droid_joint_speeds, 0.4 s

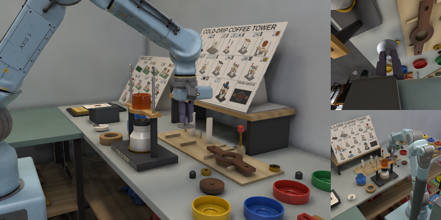R joints 31 30 18 95 -28 66 -108, 555 -165 947, 1 0 -100, 99 -16 1, 11. Torso joints 441. Camera 115 -840 1146, 48 85 -21, 87 -49 0

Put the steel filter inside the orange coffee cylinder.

[-0.30, -0.31, -0.08, -0.09, 0.01, 0.46, 0.64, 0.89, 0.000]
